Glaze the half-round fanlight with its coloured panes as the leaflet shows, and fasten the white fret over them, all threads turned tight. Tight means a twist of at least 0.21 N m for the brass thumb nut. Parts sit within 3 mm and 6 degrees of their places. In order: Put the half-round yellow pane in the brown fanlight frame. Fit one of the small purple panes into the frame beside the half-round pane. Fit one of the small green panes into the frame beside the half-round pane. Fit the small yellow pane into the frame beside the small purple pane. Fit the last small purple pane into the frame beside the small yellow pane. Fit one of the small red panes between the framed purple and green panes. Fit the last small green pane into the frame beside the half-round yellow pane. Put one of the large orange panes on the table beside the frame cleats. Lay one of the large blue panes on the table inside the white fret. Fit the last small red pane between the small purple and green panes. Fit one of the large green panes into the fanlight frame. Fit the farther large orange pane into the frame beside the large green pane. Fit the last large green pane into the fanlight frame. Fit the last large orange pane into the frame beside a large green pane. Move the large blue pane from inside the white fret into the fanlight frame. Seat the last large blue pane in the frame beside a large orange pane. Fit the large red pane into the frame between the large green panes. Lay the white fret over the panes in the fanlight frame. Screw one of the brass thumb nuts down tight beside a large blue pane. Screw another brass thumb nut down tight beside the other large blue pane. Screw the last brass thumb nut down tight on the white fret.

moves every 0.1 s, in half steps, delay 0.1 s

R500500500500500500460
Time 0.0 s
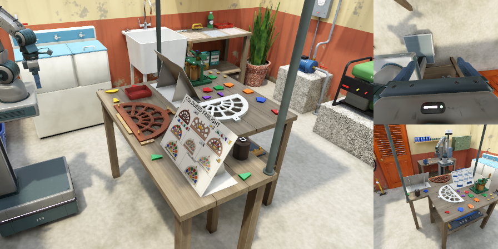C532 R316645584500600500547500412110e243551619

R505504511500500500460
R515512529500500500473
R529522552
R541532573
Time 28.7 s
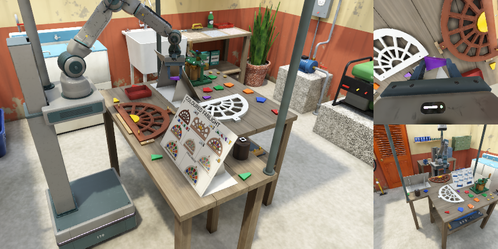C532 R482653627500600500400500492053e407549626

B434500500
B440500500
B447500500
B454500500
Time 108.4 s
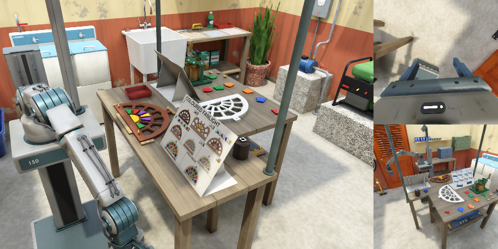C532 R471691361500600500456500410089e419589412

B573500500
B571500500
B568500500
B565500500
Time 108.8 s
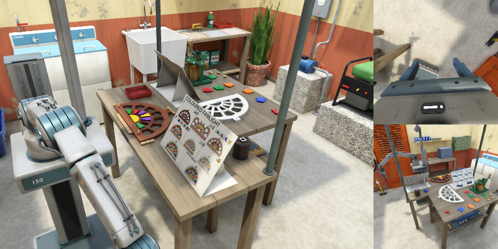C532 R486691335500600500456500410089e434589388

B562500500
B559500500
B555500500
B551500500
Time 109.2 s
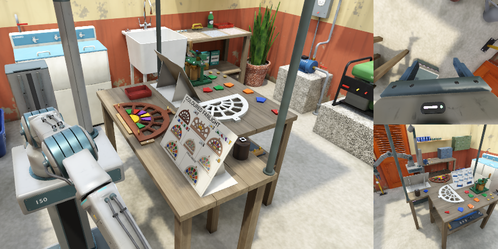C532 R499691314500600500456500410089e447589367

B547500500
B543500501
B538500501
B533500500
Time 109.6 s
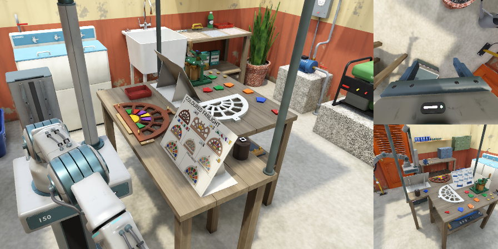C532 R509691298500600500456500410089e456589351

B528500500
B524500500
B519500500
B513500500
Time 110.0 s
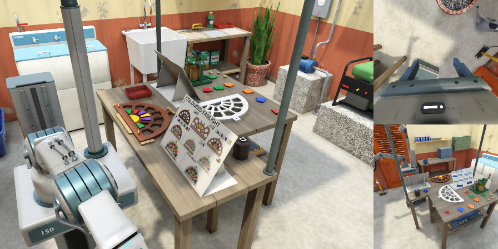C532 R514691288500600500456500410089e461589343

B508500500
hold
B504500504
B507500508
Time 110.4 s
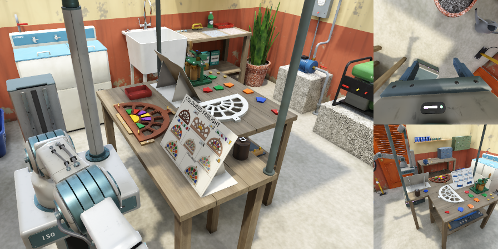C532 R516691286500600500456500410089e462589341

B513500514
B519500519
B525500524
R502500499 B530501529
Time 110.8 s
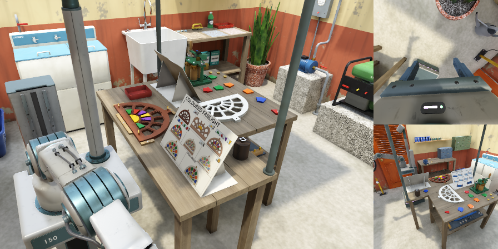C532 R524691285500600500459500409089e470589338

B534501534
B539501538
R501500502 B544502541
B549502547
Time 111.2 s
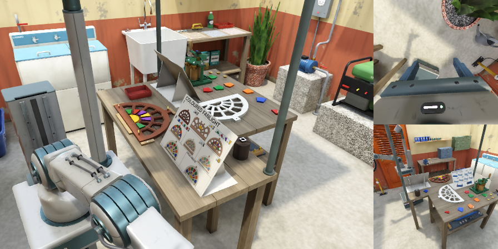C532 R542691286500600500467500406089e482589334

B554503551
B558503553
B561503557
B564504560
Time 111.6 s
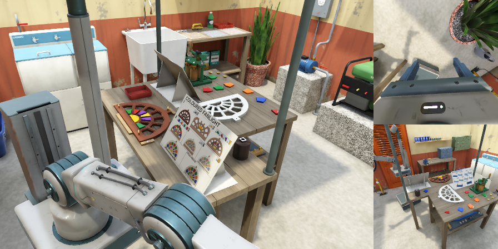C532 R577691291500600500483500402089e514589328

R501500502 B567504564
B570504567
B573505568
B575505572
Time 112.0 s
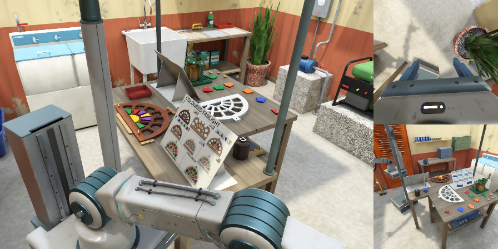C532 R615691303500600500501500400089e547589328

B577505573
B578505572
B579506575
B579506576
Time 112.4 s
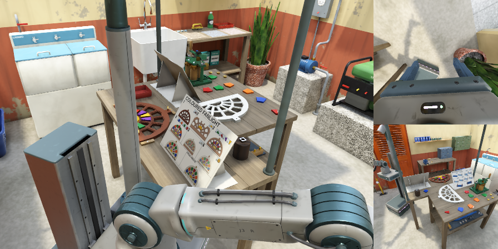C532 R655691325500600500521500402089e583589336

B580506575
B580506573
B579506574
R501500502 B578506574
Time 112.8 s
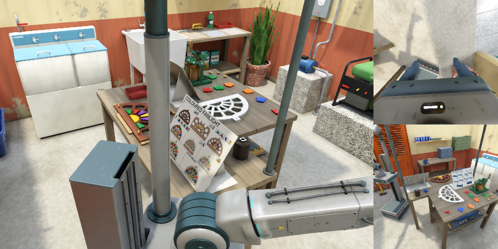C532 R690691356500600500542500409089e618589351

B577506572
B576506570
B573505567
B571505565
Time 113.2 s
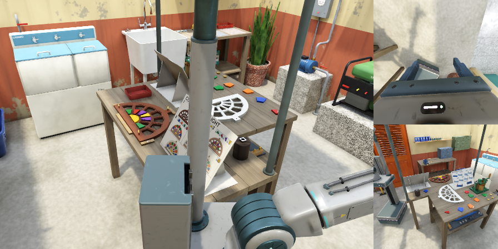C532 R717691393500600500560500420089e647589372

B568505563
B565505561
B561504557
B557504552
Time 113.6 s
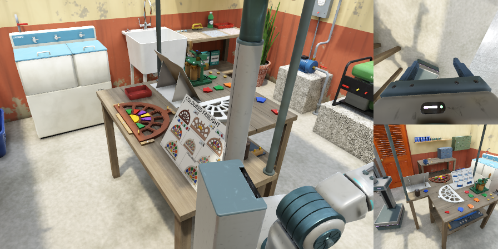C532 R733691425500600500572500431089e664589390

R499498498 B554503548
B550503543
B545502538
R499500498 B540502535
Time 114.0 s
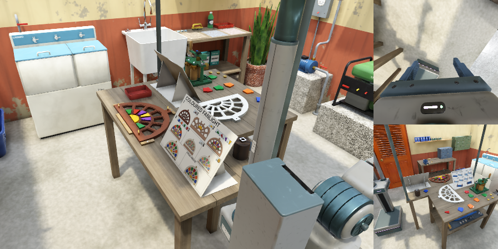C532 R742691460500600500583500444089e682589416

B535502529
B531501525
B525501518
R501498498 B520501513
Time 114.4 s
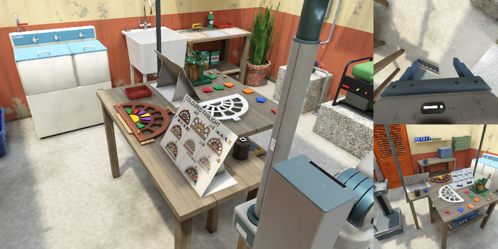C532 R745691480500600500588500452089e689589430

B514501510
R501498498 B509501506
B505500502
B510500501
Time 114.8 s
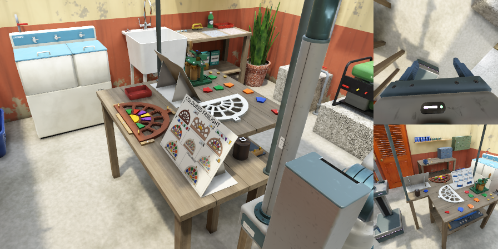C532 R747691486500600500589500454089e691589433

B522501502
B538501502
B551500497
B558499494
